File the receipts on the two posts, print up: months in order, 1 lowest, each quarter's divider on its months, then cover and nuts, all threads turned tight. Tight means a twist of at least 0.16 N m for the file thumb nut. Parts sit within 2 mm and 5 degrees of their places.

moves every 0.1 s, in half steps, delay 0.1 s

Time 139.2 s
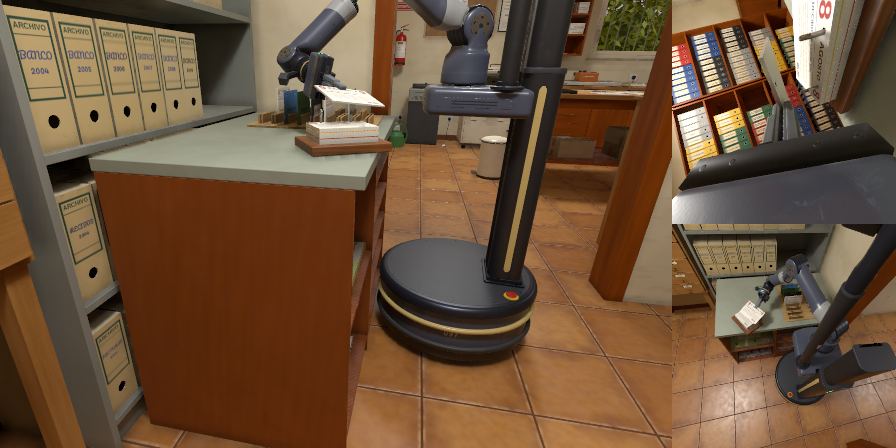C522 R508516502562526426481597517003e525437562

R488526468482514481500
R493520481489510485500
R498512492496506493500
R502506499
hold
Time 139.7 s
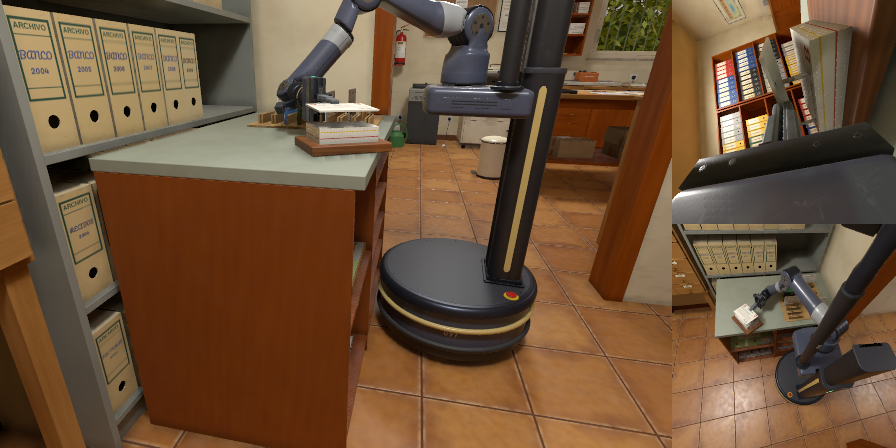C522 R504523494556505418498600505003e521452559

hold
hold
R504500500
R506502499
R506504499
R504508500
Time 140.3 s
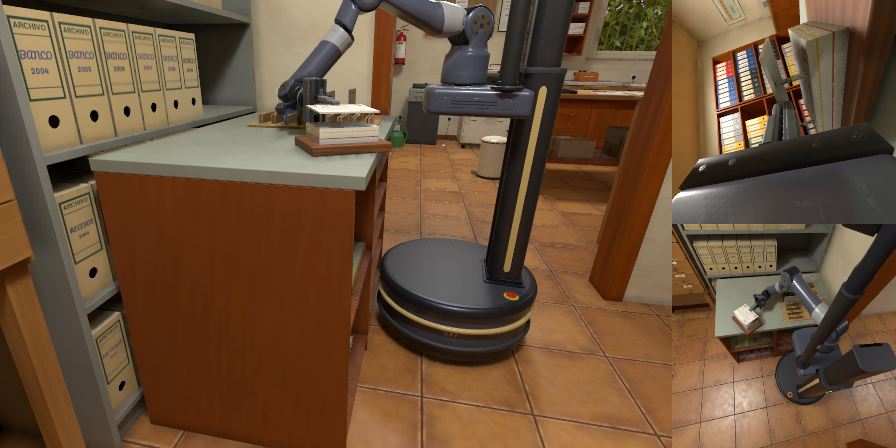C522 R505523494556505417498600505003e521453559

R503508501
R501508502
R501506502
hold
hold
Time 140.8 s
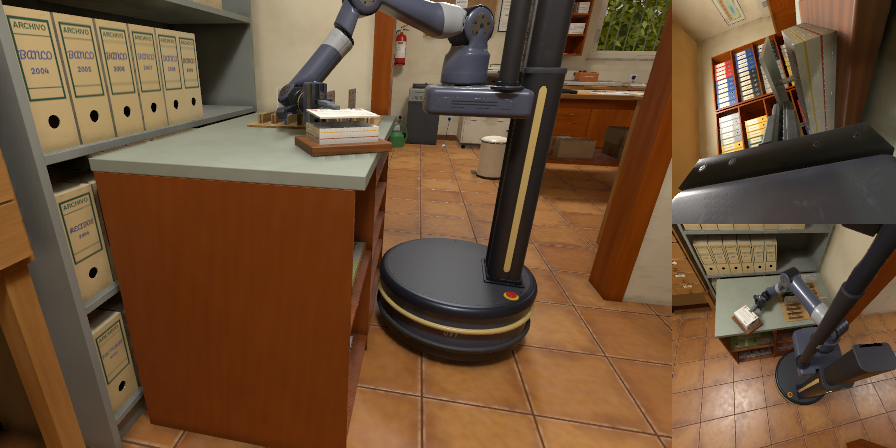C522 R505526494556505417498600505003e520455559

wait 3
R504496502
hold
R503498501
hold
hold
R503504501501500502500
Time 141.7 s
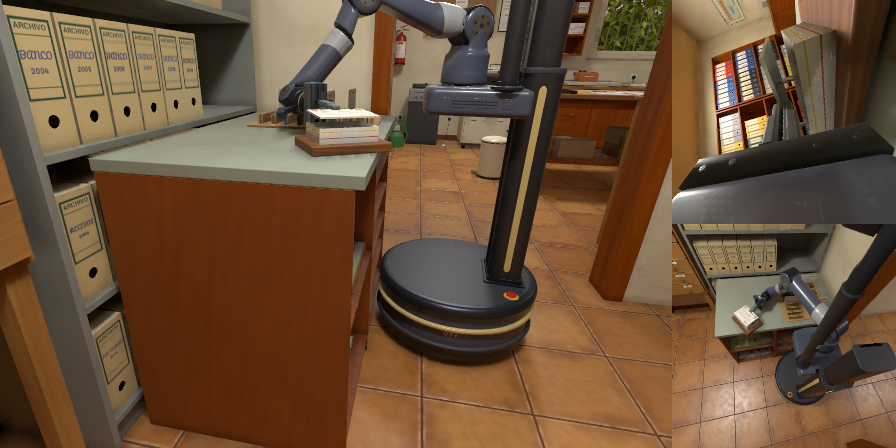C522 R505526494556505417498600505003e520455559

R503510501504500502500
R503512501505500501500
R503512501506500503510
R501508502505500501506
R503506501503500501500
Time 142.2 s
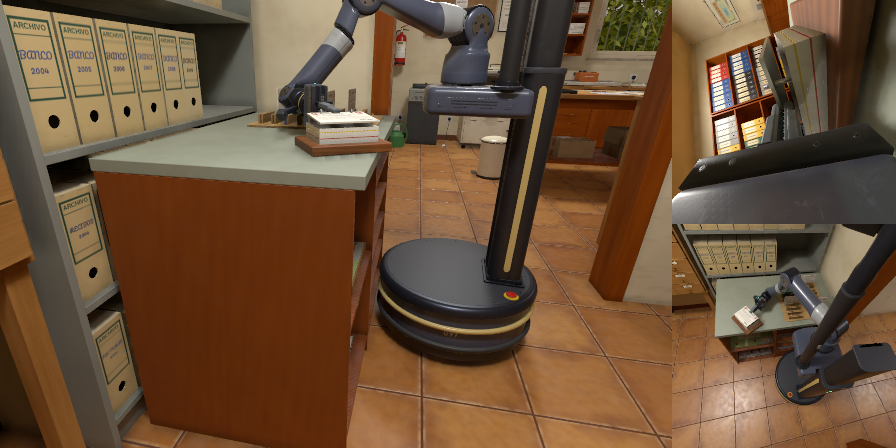C522 R505529494556510418497599509009e520455559

hold
R502498503
R498496508
R493496516
R486494524
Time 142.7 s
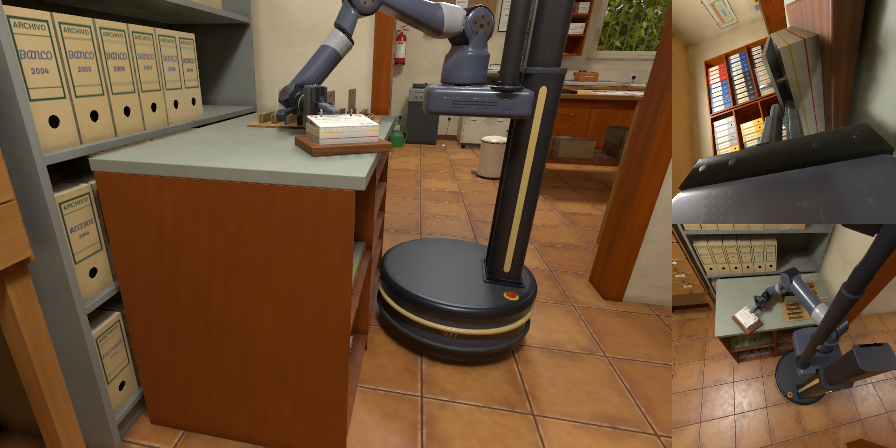C522 R504529495556510418496599510008e520455560

R484494532501500502500
R488496535508494509500
R492496537515488517528
R491494552520482526500
R489492569524480530500
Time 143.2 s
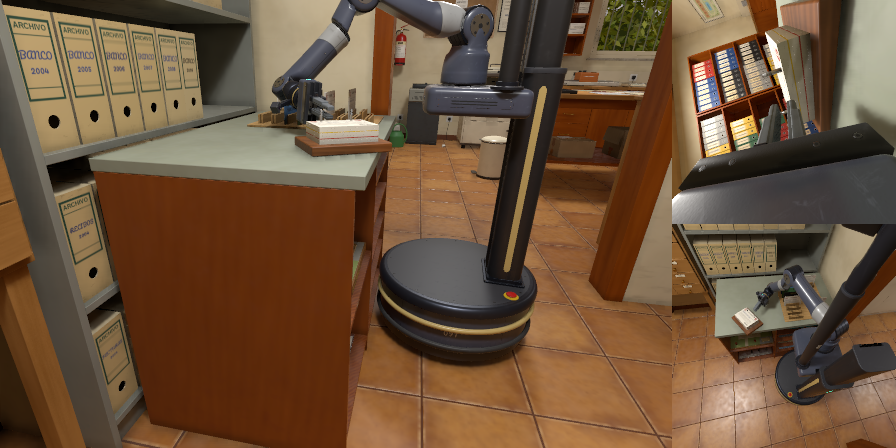C522 R500528504559521422487598517017e519452564

R484486581527478531500
R482482584527478531500
R480478588527478531500
R480476588524478530500
R480474588524478530500
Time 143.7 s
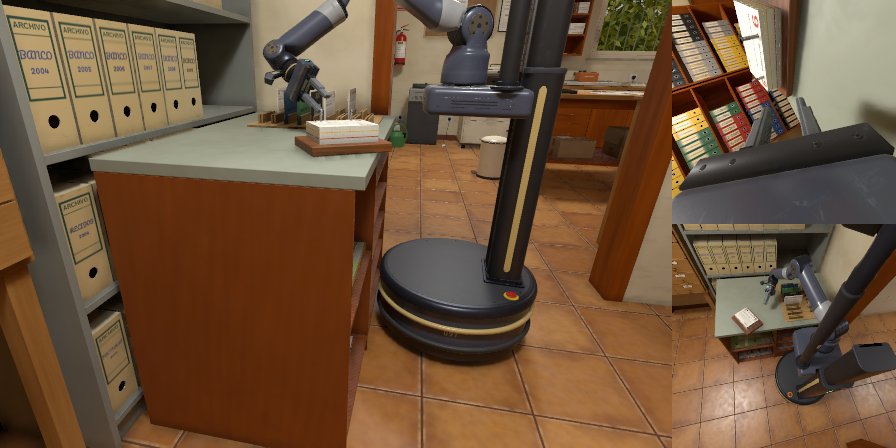C522 R494523529561559446452581534036e523435572

R480474588527478531500
R479472591527478531500
R478472589527478531500
R478472589527478531500
R478472589527478531500
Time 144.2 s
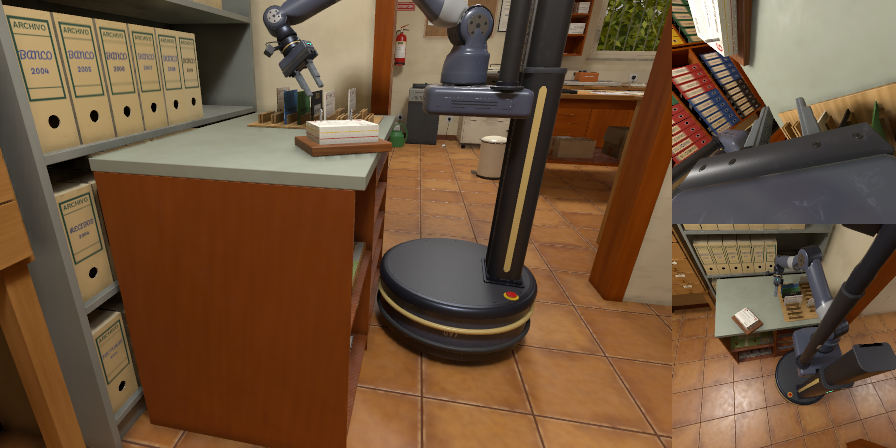C522 R487517551549583472426556538036e528423576

R474472591527478531500
R474476591527478531500
R475488588527478531500
R474500587527478531500
R477510576524478530500
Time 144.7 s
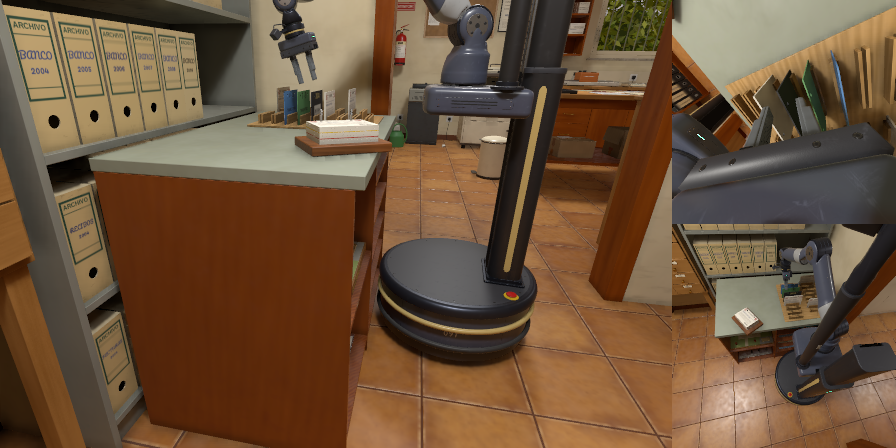C522 R479512578523597505406520529036e538410581

R481514559522480526500
R487512542519486521500
R492510526514492515500
R497506511507494508500
R501504502
